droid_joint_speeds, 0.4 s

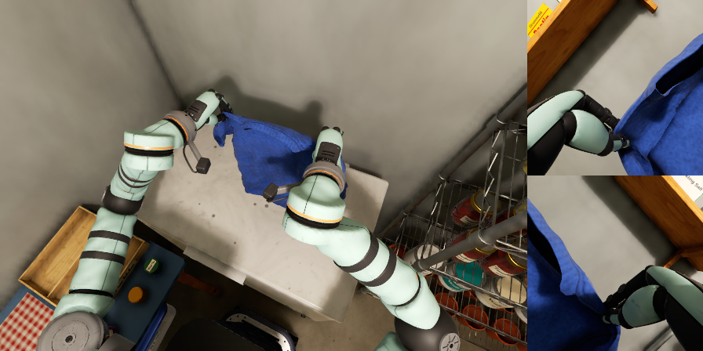R joints 93 41 -36 101 70 -113 91, 579 -69 510, 57 5 -82, 82 6 57, 0, tips 10 33 105, 19 42 105, 1 42 106. L joints 80 41 -16 105 70 -116 75, 579 161 513, 58 -5 -82, -81 7 -58, 0, tips 13 -32 105, 18 -43 106, 2 -38 105. Torso joints 277. Base. Camera 262 -120 966, 40 27 -88, 42 -90 -8

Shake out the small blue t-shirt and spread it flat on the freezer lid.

[0.75, -0.27, 0.11, -1.38, -0.05, 0.43, -0.89, 1.00, 0.000, 0.000, 0.000, 0.000, 0.000, 0.000, 0.000, 0.000, 0.000, 0.93, -0.16, -0.05, -1.35, -0.12, 0.36, -0.70, 1.00, 0.000, 0.000, 0.000, 0.000, 0.000, 0.000, 0.000, 0.000, 0.000, 0.000, 0.000, 0.000, 0.000]
